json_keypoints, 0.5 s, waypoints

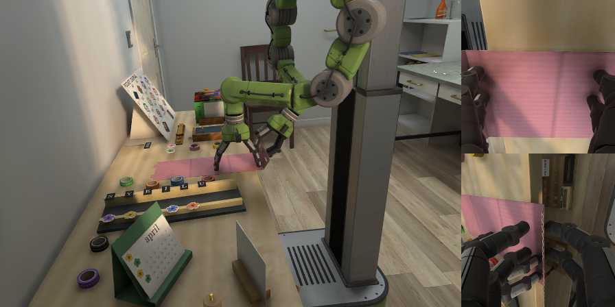R 228 -32 26, 65 0 -76, -76 -1 -65, 17, tips 18 -17 147, 18 16 146, -18 15 146, -18 -17 146. L 321 35 14, 0 -1 -100, 100 1 0, 126, tips 18 74 146, 18 -72 147, -18 -72 148, -18 74 147. Base. Camera 386 1067 503, -4 -92 -40, -100 7 -7
{"right": {"points": [150.6, -31.9, 117.5, 242.3, -32.0, 38.0, 214.2, -32.3, 14.2], "thumb": [18.4, -17.2, 146.9], "index": [18.4, 15.5, 146.3], "middle": [-18.4, 15.3, 145.8], "ring": [-18.4, -16.7, 146.5]}, "left": {"points": [321.1, 35.4, 134.3, 394.2, 35.4, 14.3, 248.1, 34.0, 14.3], "thumb": [17.8, 73.5, 146.4], "index": [18.4, -71.9, 147.4], "middle": [-18.4, -72.0, 147.6], "ring": [-18.4, 73.8, 146.6]}, "base": [0.0, 0.0, 0.000]}

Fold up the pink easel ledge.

{"right": {"points": [141.5, -33.4, 98.2, 233.2, -32.2, 18.6, 204.4, -32.6, -5.7], "thumb": [18.4, -17.4, 147.0], "index": [18.4, 16.0, 146.4], "middle": [-18.4, 16.6, 146.9], "ring": [-18.4, -17.0, 146.6]}, "left": {"points": [298.8, 36.1, 138.9, 372.1, 35.6, 19.1, 226.0, 35.3, 18.7], "thumb": [18.4, 72.8, 147.0], "index": [18.4, -74.2, 146.9], "middle": [-18.4, -75.5, 146.2], "ring": [-18.4, 74.2, 147.1]}, "base": [-0.3, 0.2, 0.000]}
